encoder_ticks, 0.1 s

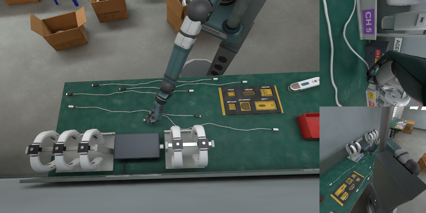R joints -89 76 72 -24 -59, 96 740 61, 53 49 -70, -67 74 1, 5, tips 15 34 125, 15 62 126, 6 45 63. Torso joints 716. Base. Camera -117 900 989, 20 -27 -94, -85 -53 -3
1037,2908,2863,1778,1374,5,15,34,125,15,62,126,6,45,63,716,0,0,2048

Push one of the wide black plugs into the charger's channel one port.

1008,2847,2991,1710,1376,0,17,49,120,17,47,122,6,45,63,716,0,0,2048
